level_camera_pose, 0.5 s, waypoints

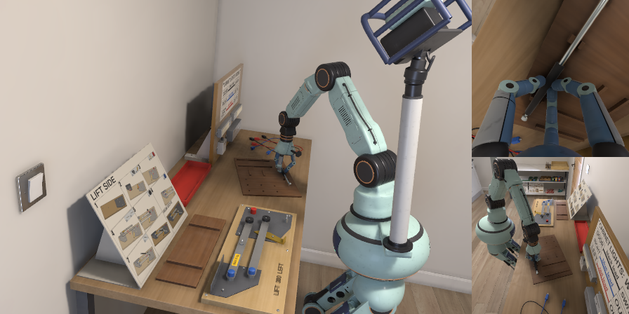R 286 760 1755, 1 100 0, -99 1 -10, 9, tips 0 -17 146, 7 7 143, -7 7 143. Base. Camera 784, 3 38 93, 100 -9 0
R571690689501600500401501490009t500500500i500500500m500500500 B500500500

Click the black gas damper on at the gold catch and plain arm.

R571680686501600500401501486000t500512495i492492494m507492494
